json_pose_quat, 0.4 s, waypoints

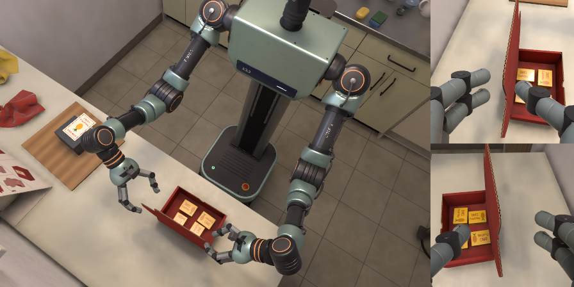R 663 -122 310, 17 73 -66, 98 -13 12, 65, tips 0 -41 146, 12 41 147, -12 41 147. L 662 123 310, 18 -73 -66, -98 -13 -12, 25, tips 0 22 145, 12 -20 147, -12 -20 147. Base. Camera 804 130 1244, -41 -16 -90, -51 85 8
{"right": {"position": [0.663, -0.122, 0.310], "rotation": [0.230, -0.669, -0.619, -0.342], "gripper": 0.065, "thumb": [0.000, -0.041, 0.146], "index": [0.012, 0.041, 0.147], "middle": [-0.012, 0.041, 0.147]}, "left": {"position": [0.662, 0.123, 0.310], "rotation": [0.229, 0.668, -0.618, 0.345], "gripper": 0.025, "thumb": [0.000, 0.022, 0.145], "index": [0.012, -0.020, 0.147], "middle": [-0.012, -0.020, 0.147]}, "base": [0.000, 0.000, 0.000]}

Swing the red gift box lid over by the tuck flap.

{"right": {"position": [0.670, -0.088, 0.284], "rotation": [0.236, -0.668, -0.620, -0.336], "gripper": 0.028, "thumb": [0.000, -0.021, 0.146], "index": [0.012, 0.020, 0.147], "middle": [-0.012, 0.021, 0.147]}, "left": {"position": [0.667, 0.094, 0.282], "rotation": [0.239, 0.668, -0.620, 0.336], "gripper": 0.024, "index": [0.012, -0.019, 0.146]}}
